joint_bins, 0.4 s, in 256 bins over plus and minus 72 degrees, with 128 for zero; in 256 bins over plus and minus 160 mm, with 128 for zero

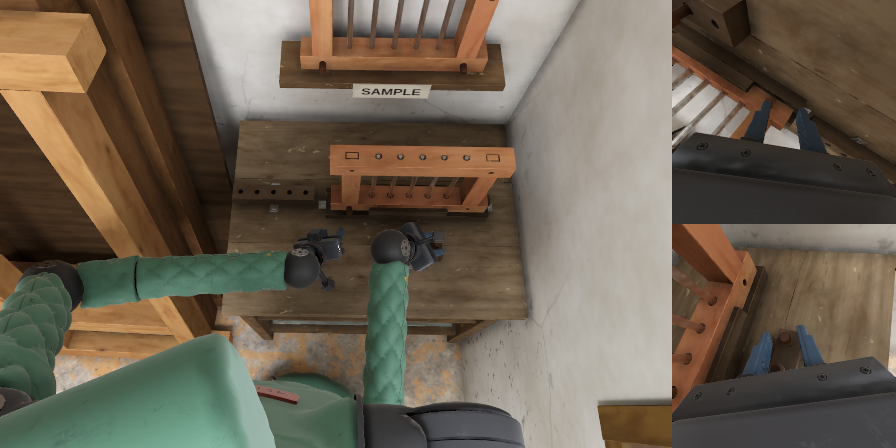R joints -14 -4 2 113 -43 -76 64, 539 -370 87, 30 -64 -71, -91 -42 0, 36. L joints 34 26 -88 107 -9 -62 -76, 564 -105 84, 65 -33 -69, 4 92 -40, 36. Torso joints 945. Base. Camera 141 -118 1271, 35 0 -94, 2 -100 0

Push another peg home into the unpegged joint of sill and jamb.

128 128 128 128 128 128 128 83 128 128 128 128 128 128 128 84 128 128 128 128
